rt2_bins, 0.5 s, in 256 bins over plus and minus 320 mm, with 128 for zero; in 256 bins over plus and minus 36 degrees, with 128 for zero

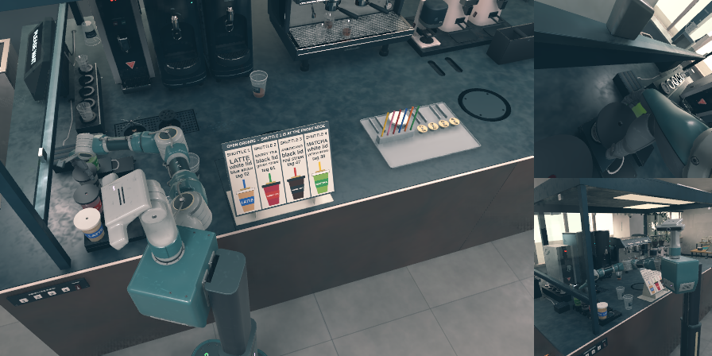R 653 -457 157, -1 3 -100, 88 -48 -2, 85, tips 14 -6 125, 24 95 126, 6 95 125, -10 43 55, -22 41 51. Base. Camera -305 465 1438, 14 -63 -77, -98 -22 0

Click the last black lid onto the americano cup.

0 128 128 128 128 128 128 9 127 115 127 128 135 128 128 135 128 128 128 128 128 128 128 128 128 128
